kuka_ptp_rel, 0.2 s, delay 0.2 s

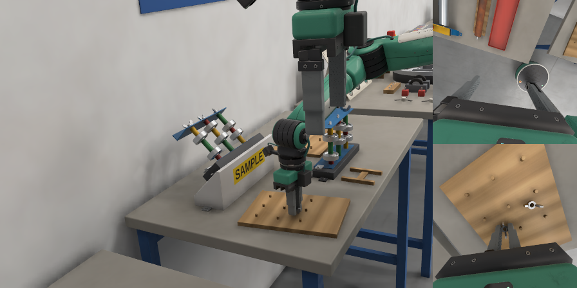R joints 81 4 -107 73 -93 70 88, 604 65 32, 0 0 -100, -31 -95 0, 15. L joints 24 111 -6 103 113 -104 11, 392 580 453, 0 0 -100, 0 -100 0, 110. Torso joints 724. Base. Camera 264 1134 611, 43 -84 -32, -90 -43 -10

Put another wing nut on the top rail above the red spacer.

R: PTP_REL {A1 3.63, A2 3.76, A3 -0.02, A4 4.83, A5 2.18, A6 1.00, A7 -15.35}
R: GRIP(0.0)
L: PTP_REL {A1 -0.32, A2 0.15, A3 0.45, A4 -0.14, A5 0.17, A6 -0.12, A7 0.00}
SET_torso({t1 -1.9})
